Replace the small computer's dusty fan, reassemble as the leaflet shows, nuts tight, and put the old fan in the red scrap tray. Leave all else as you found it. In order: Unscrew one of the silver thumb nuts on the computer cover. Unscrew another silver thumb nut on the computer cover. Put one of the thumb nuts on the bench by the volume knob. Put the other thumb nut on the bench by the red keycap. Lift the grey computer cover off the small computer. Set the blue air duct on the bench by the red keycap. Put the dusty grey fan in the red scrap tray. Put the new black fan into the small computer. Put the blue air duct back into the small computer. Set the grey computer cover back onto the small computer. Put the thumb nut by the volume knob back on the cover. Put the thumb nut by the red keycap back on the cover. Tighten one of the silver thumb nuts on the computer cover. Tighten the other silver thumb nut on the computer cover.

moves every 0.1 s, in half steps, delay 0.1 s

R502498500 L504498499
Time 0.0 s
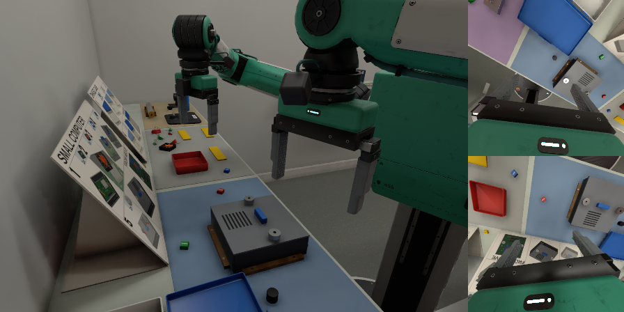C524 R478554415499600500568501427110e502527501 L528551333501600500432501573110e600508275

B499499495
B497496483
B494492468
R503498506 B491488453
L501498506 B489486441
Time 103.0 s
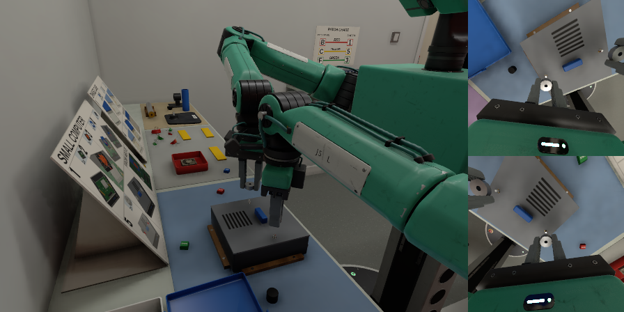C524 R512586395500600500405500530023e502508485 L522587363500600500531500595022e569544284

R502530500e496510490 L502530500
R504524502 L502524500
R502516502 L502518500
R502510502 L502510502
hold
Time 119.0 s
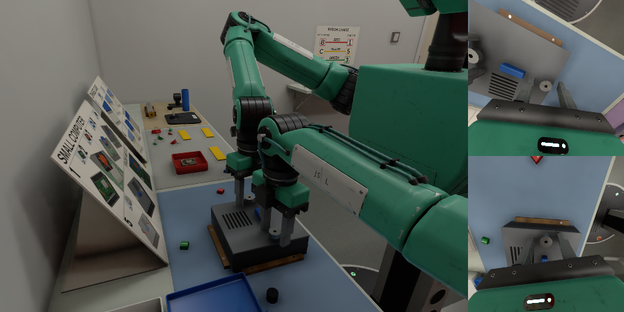C524 R512594395500600500582500558049e506499479 L522595363500600500558500418049e570547283

R502498500500386500500 L502498500500386500500
R500500502500384500500e488530510 L502498502500382500500
R500500502500382500500 L502498502500382500500
R502498500500380502500 L502498500500382500500e500498500
R502498500498384502500 L502498500500384500500
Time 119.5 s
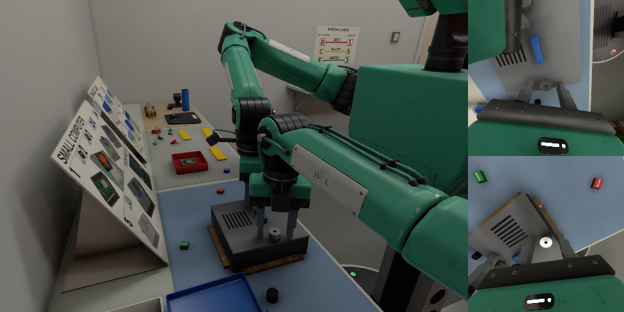C524 R511594395500600500494500600049e503506481 L523595363500600500600500506049e570548283

R502498500498382500500 L502498500500382500500
R502500502500382500500e494526506 L502500502500380500500
R502500502500390500460 L500498502500390500460e496500504
R502498500500432500460 L502498500500432500460
R502498500500476500465 L502498500500476500461
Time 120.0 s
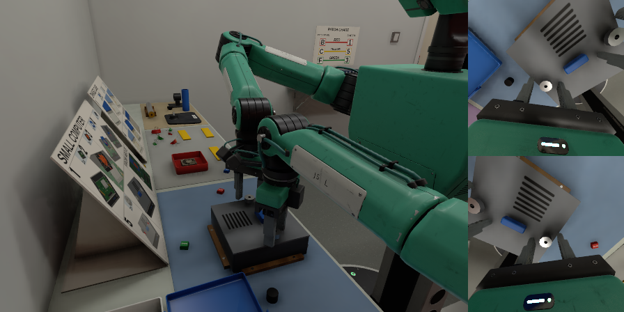C524 R512594395500600500407500536025e501512483 L522595363500600500536500593028e569548284

hold
R502498500500508500500 L502498500500508500500
R502498500500550500500 L502498500500550500500
R502498500500594500500e504482494 L502498500500594500500
R502498500500614500500 L502498500500614500500
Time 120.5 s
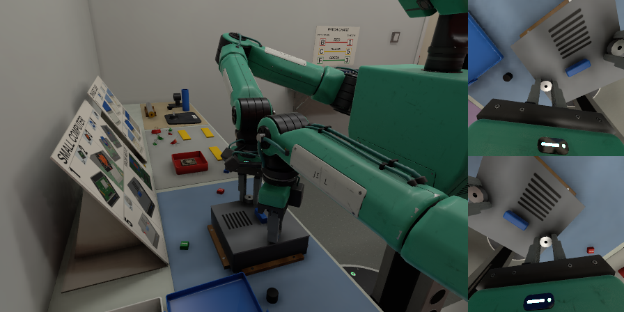C524 R512594395500600500411500546023e501512483 L522595363500600500546500589022e569548284

R502498500500616500500 L502498500500616500500
R502498500500618500500e508478490 L502498500500618500500e500496500
R502498500500618500500 L502498500500618500500
R502498500500618500500 L502498500500618500500
R502498500500618500500e510474486 L502498500500618500500
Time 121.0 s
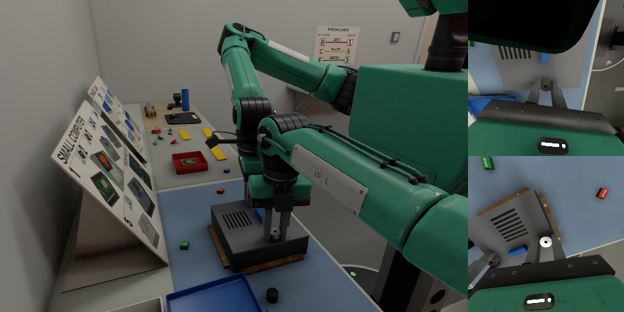C524 R512594395500600500500500600023e503505481 L522595363500600500600500500022e570547283

R502498500500618498500 L502498500500618500500
R502498500500610498500 L502498500500610500500e500494500
R502498502500570498500 L502498500500570500500
L502498500498526500500
hold
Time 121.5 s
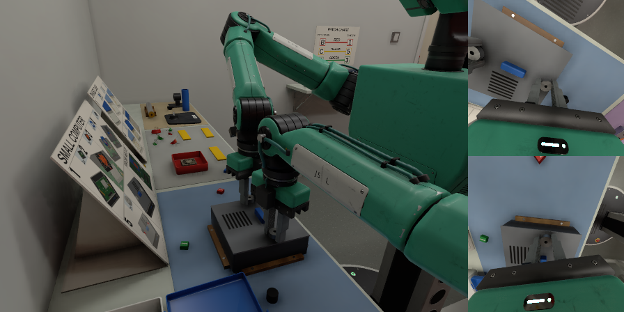C524 R512594395499600500583501556023e506498479 L522595363500600500556500417022e570546283

hold
hold
R502498500500500500526 L502498500500500500527
hold
hold
R502498502
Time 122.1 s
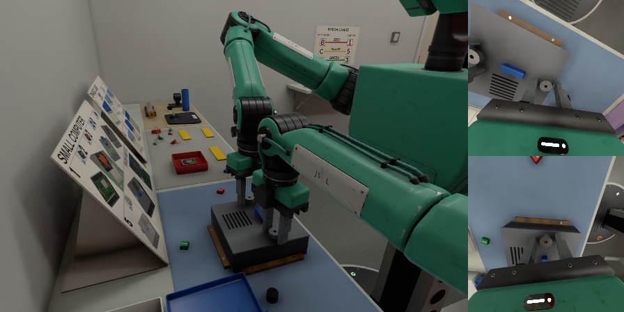C524 R512594395499600500583501556049e506498478 L523595363500600501556501417048e570546283

R502498502500492498500 L502500500498490500500
R502498502500452500500 L502500502498450500500
R500498500500406500500 L502498502500406500500
R502498500500386500500e488528508 L502498500500388500500
R502500500500384502500 L502498500500384500500
